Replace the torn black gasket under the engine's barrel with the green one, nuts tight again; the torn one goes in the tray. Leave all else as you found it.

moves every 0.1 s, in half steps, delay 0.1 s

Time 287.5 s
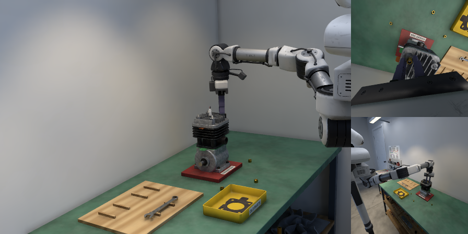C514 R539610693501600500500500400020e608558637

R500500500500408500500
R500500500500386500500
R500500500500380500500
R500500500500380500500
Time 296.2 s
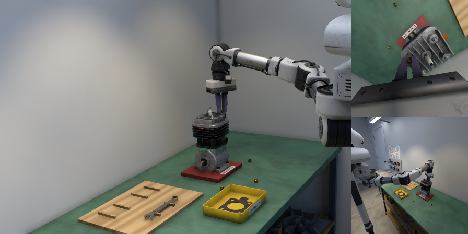C514 R539610693501600500412501452012e609570640

hold
R500500500500500500500
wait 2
R500500500500548500500
R500500500500598500500
R500500500500618500500
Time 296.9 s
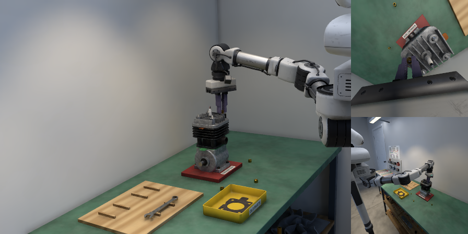C514 R539610693501600500404501474012e609570640

R500500500500618500500
R500500500500620500500
R500500500500620500500
R500500500500620500500
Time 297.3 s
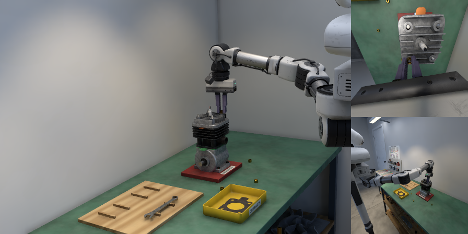C514 R539610693501600500418501557012e609568640

R500500500500620500500
R500500500500620500500
R500500500500618500500e500502500
R500500500500618500500
